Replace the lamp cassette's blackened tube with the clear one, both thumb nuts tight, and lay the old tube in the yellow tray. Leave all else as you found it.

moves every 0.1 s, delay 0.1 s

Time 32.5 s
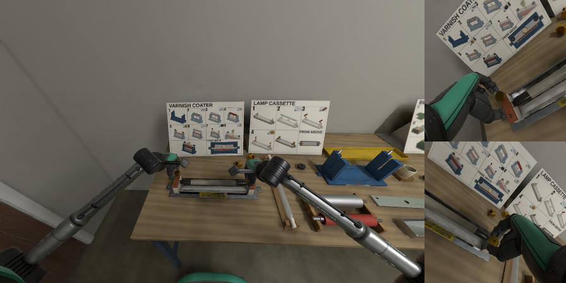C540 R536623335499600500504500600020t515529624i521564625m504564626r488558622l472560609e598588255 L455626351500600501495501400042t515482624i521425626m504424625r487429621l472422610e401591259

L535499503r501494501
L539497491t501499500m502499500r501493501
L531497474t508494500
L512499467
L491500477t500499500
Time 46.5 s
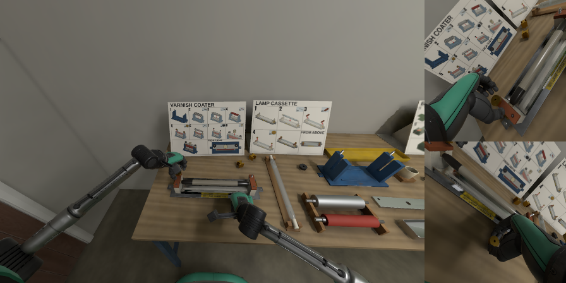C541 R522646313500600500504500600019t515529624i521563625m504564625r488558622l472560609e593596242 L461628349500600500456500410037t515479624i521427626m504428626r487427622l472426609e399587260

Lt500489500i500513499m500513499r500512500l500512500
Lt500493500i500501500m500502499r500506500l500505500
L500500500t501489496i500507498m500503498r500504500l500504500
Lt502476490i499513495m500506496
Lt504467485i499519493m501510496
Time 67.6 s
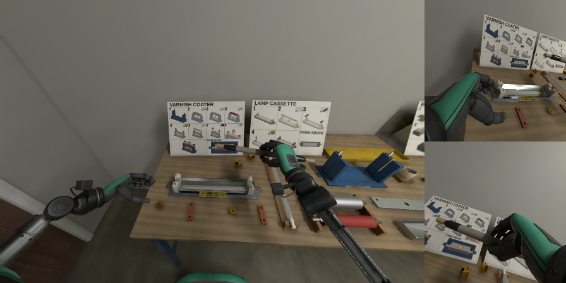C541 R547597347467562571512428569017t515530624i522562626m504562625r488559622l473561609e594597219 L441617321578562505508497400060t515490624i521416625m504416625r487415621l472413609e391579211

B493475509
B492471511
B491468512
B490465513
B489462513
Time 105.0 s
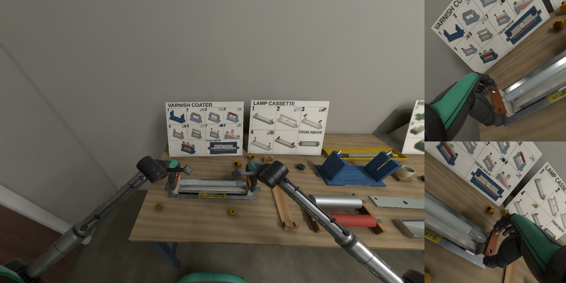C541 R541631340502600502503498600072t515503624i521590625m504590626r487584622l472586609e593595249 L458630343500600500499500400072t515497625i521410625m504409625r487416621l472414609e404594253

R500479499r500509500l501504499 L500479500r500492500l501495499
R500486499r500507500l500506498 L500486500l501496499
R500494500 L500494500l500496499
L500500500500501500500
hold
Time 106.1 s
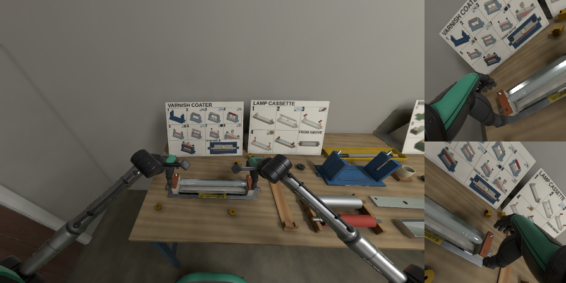C541 R539624337502600502503498600073t515503624i521590625m504591626r487591622l472592608e594594251 L457623341500600500498500400073t515497625i521410625m504409625r487410621l473411609e403593254

R474499466499500501500t500511500i500488500m500488500r500488500l500489500 L479499469500499500500t500489500i500512500m500512500r500512500
R472499464t500501500i500499500m500499500r500494500l500495500 L478500467t500491500i500505500m500505500r500505500l500501499e471481469
R472500465t500505500i500497500m500499500r500495500l500495500 L478502467t500497500i500505500m500505500r500505500l500501500
R472505466499500501500t500502500i500497500m500496500l500498500 L480508470t500497500m500503500
R475511469t500504500 L484515474t500500499i500501500m500501500
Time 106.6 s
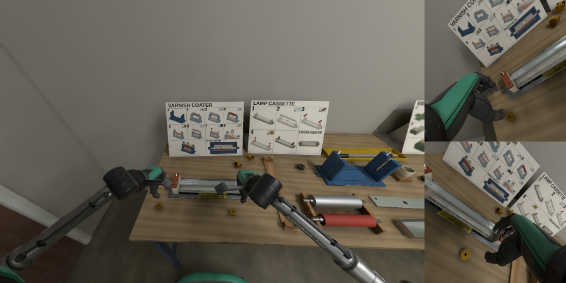C541 R526624321501600501503499600051t515514625i521579625m504581626r487577622l473579609e591597245 L447623326500600500498500400046t515484625i521423625m504422625r487423621l473421609e390585239

R483520478t500501500i500499500m500499500 L490522483t500494499i500504500m500502500
R491528489t500508499i500496499m500499499 L495526492t500499500i500501500m500501500
R497528497t500502500i500499500m500499500 L499524498t500494500i500503500m500502500
R499522499t500503500i500498500m500497500 L500518500t500501500i500498500m500501500
R500512500t500498500i500501500m500499500 L500510500t500501500m500499500
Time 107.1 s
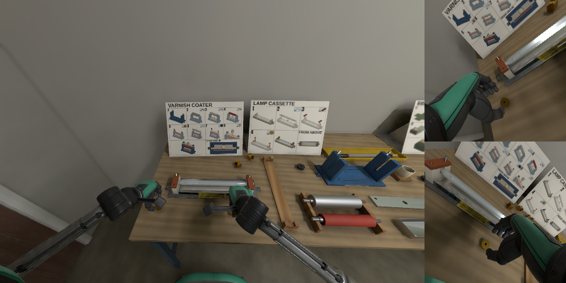C541 R520635313500600501503499600040t515520624i521574625m504576625r487576622l473578609e588600239 L443634320500600500498500400039t515480624i521427625m504425625r487424621l473422609e387581230

Lm500499500
Ri500501500
hold
R501501500 L501501500
R501510500499500501500 L501510501
R501519500 L501519501
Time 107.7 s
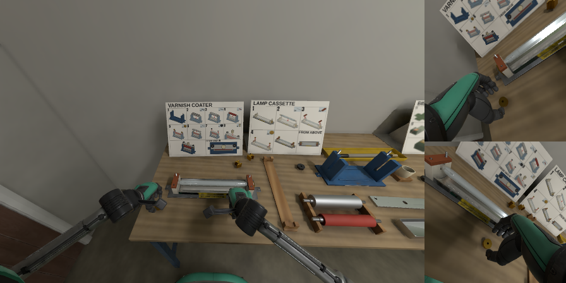C541 R520637313500600501503499600042t515518624i521575625m504575625r487576622l473578609e588600238 L443636319500600500498500400042t515481624i521424625m504424625r487424621l473422609e387582230

R501522501e502499499 L500522501
R500517500 L500517501
R500510500 L500510500
hold
R500500500
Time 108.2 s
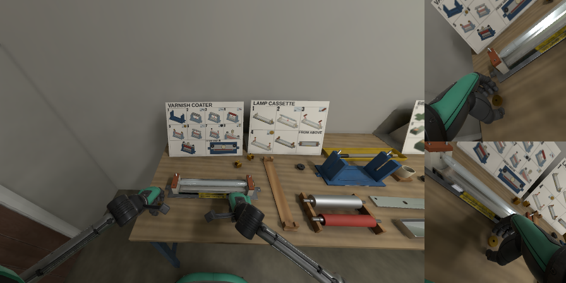C541 R520646313500600500503500600042t515518624i521575625m504575625r487576622l473578609e588600237 L443644320500600500498500400042t515481624i521424625m504424625r487424621l473422609e390585229

hold
Rt500502500i500498500m500497500r500497500l500498500 Lt500498500i500503500m500503500r500503500l500502500
Rt500508500i500492500m500492500r500491500l500492500 Lt500492500i500508500m500508500r500508500l500508500
Rt500512500i500488500m500488500r500488500l500488500 Lt500488500i500512500m500512500r500512500l500511500
Rt500511500i500488500m500488500r500487500l500488500 Lt500489500i500512500m500512500r500512500l500511500
Rt500510500i500489500m500489500r500489500l500489500 Lt500490500i500511500m500511500r500511500l500511500
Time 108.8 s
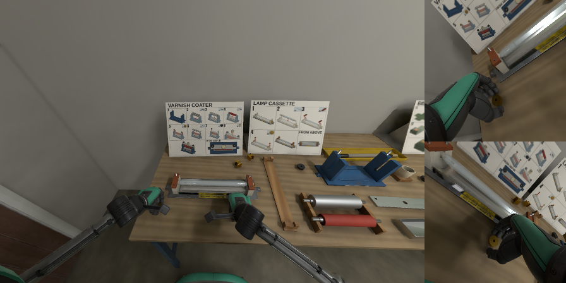C541 R520646313499600500503500600025t515527624i521566625m504566625r487567622l472569609e588600237 L443645320500600500498500400025t515473624i521434626m504433625r487434622l473431609e390585229

Rt500500499i500499500m500500499r500495500l500495500 Lt500502500i500503500m500500499r500505500l500505500
Rt500505498i499499499m500500499 Lt501496499i499502499m500501499r500503500l500504500
Rt501512496i499497498m500499498 Lt501489496i499503498m500502498
Rt501514497i499494498m500497499 Lt501486496i499504498
Rt501512497i500493498 Lt501490497
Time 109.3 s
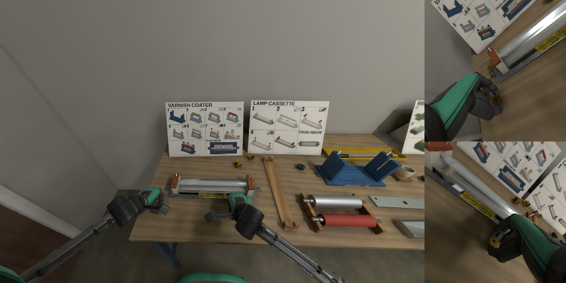C541 R520646313499600500503500600021t515528624i521564626m504564625r487560622l472562609e588600237 L443644320500600500498500400021t515472624i521437626m504436625r487441622l472439609e390585229

Rt501512497i500491497m501494498r500498500l500498500 Lt500491498i500507498m501505499r500501500l500502500
Rm501493498 Lt500492498
Rl500498500
R500498500 L500498500
R500490500 L500491500
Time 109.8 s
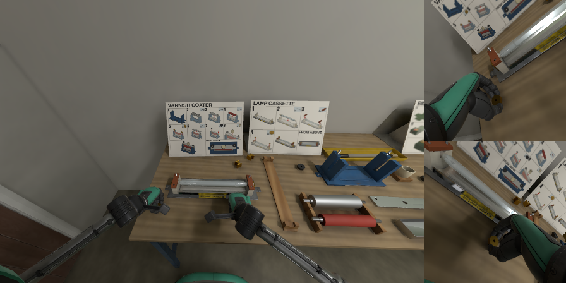C541 R520646313500600500503500600019t515529624i521563625m504564626r487558622l472560609e588600237 L443644320500600500498500400019t515471624i521437625m504436626r487442622l472441609e390585229

R500480500 L500482500
R500468500 L500472500
R500460501 L501465500
R503457505 L501460503
R508460511 L503460507t500490498e493492515
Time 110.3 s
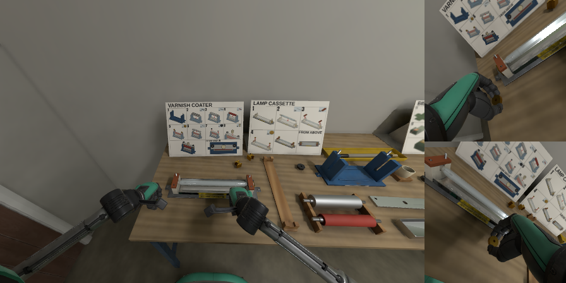C541 R520632313499600500503500600019t516529624i521563625m504564626r487558622l472560609e588600241 L444632320500600500498500400019t515471624i521437625m504436626r487443622l472441609e387581231

R515470522 L508467517t500488497m500505498
R521483532 L514476527
R524493538 L518488535t501488497
R526497539e508491517 L520495538
R526499539e508490516 L521499537
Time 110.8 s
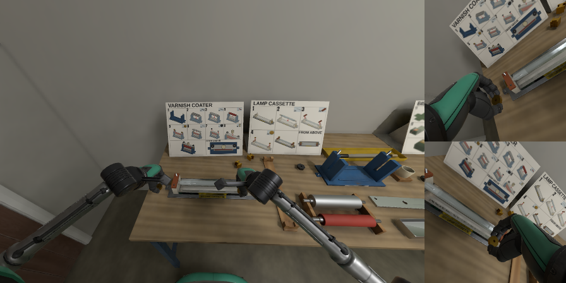C541 R529622327499600499503501600019t516529624i521563625m504564626r487558622l472560609e590597249 L449620332500600500499500400019t515471624i521437625m504436626r487443622l472441609e394587246

R525499538501500500500e506491515 L520499535501501499500t501487496i499507498
R521499533 L517499531t501486496m500506497
R518500527 L514501526
R512504518 L509505517
R507508511 L505508509m500506498
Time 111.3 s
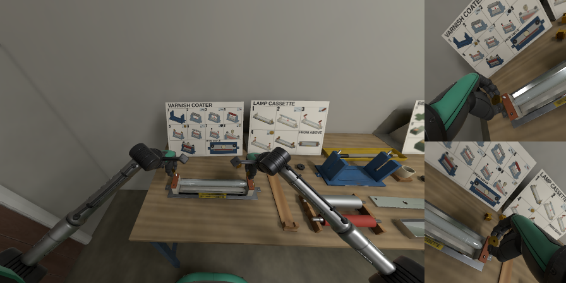C541 R539622343500600499503501600019t516529624i521563625m504564626r487558622l472560609e592594255 L457620347500600500498500400019t515470624i521437625m504436625r487443622l472441609e403591258

L501506503
R501502500
R500500499
Rt500513497i499493499
R500500500500500499500 L500500500501500501500t500491498i500505499m501505499
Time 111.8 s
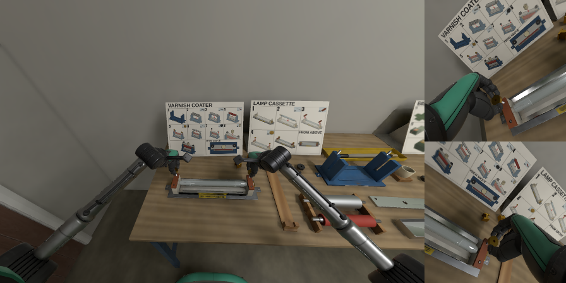C541 R541624346500600500503500600019t516529624i521563625m504564626r487558622l472560609e592594255 L459622349501600500498500400019t515470624i521437625m503436625r487443622l472441609e405592259

R500503500500500498500 L500503499502500502500
R499506501500500497500 L501506498503500502500m501505498
L501505498502500502500
R499501500
hold
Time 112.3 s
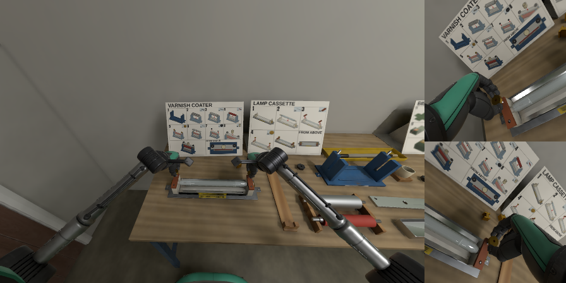C541 R541626346503600500503500600020t515529624i521563626m504564626r487558622l472560609e591594256 L459624349498600503498503400019t515471624i521437626m504436626r487443622l472441609e405592258

hold
R500500500
L500500501
R500502499 L500501501
R500503499 L500503501
R500504500 L500504500
